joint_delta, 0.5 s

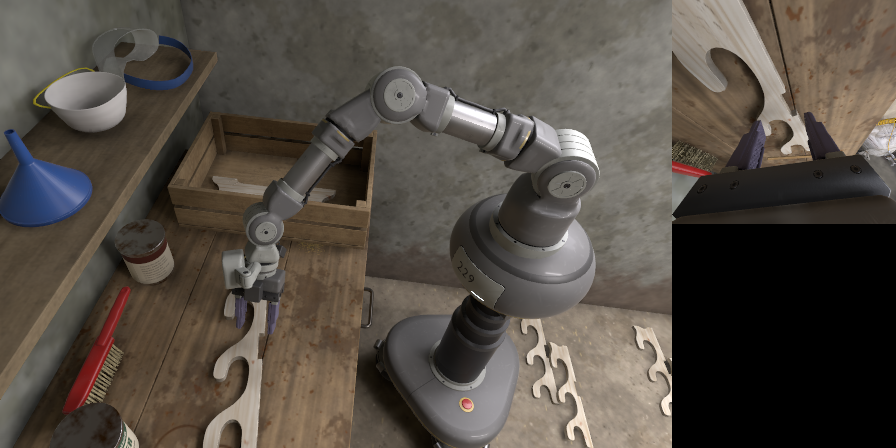R joints 43 68 37 77 -15 35 -65, 644 -143 874, 29 33 -90, -75 67 0, 55. Torso joints 175. Camera 789 323 1690, -39 -56 -73, -85 53 5

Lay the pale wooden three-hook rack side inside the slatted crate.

R427579525381474576423500
